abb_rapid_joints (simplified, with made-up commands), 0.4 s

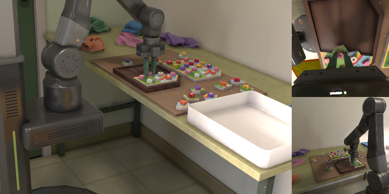R joints -5 24 109 0 47 -84, 423 -33 54, 0 0 -100, 100 -1 0, 22. Torso joints 366. Base. Camera -519 -1417 632, 52 77 -38, 84 -54 4
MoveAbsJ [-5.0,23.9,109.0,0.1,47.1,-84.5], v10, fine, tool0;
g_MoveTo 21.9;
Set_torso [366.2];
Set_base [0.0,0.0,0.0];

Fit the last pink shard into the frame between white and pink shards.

MoveAbsJ [-5.1,24.1,109.2,-0.2,46.7,-83.9], v10, fine, tool0;
g_MoveTo 36.2;
